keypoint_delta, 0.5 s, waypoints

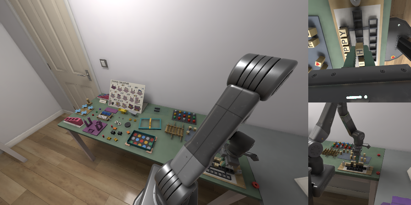R 419 668 277, 0 100 0, -33 0 -94, 17. Base. Camera 751, 0 60 80, 100 0 0

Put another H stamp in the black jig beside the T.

R500538501494500482506500514 B501500501
